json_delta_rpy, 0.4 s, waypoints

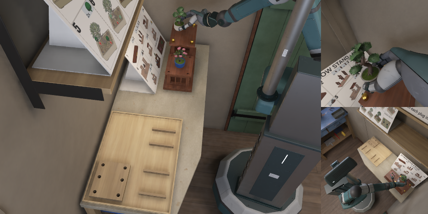R 192 656 1126, -39 76 -52, 89 45 0, 48, tips 15 14 125, 21 77 126, 4 77 125. Base. Camera -1016 291 2010, 59 23 -77, 36 -93 0

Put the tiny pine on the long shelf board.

{"arm": {"position": {"x": -0.3, "y": -0.2, "z": 0.4}, "grip": 0.34, "thumb": {"thumb_x": 1.0, "thumb_y": 11.1, "thumb_z": -1.1}, "index": {"index_x": -0.1, "index_y": -6.4, "index_z": -0.6}, "middle": {"middle_x": 0.2, "middle_y": -5.1, "middle_z": -1.0}}, "base": {"forward": 17.4, "left": 0.0, "turn_left": 0.0}}
